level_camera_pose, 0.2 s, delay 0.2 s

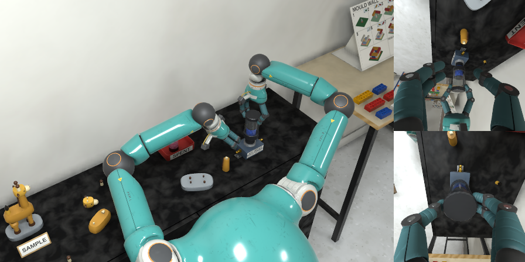R 224 1125 1340, 0 100 1, -66 0 75, 46, tips 0 -32 145, 12 32 147, -12 32 147. L 115 1109 1202, 35 83 43, -78 0 63, 54, tips 0 36 146, 12 -35 147, -12 -35 147. Base. Camera 1299, 1 67 75, 100 -1 0
R556781585500600501434500575046t500500500i500500500m500500500 L529777551535583543422500563054t500500500i500500500m500500500 B500500500

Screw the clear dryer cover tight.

R556788585500600501434500575032t500526492i500478494m500479495 Li500499500
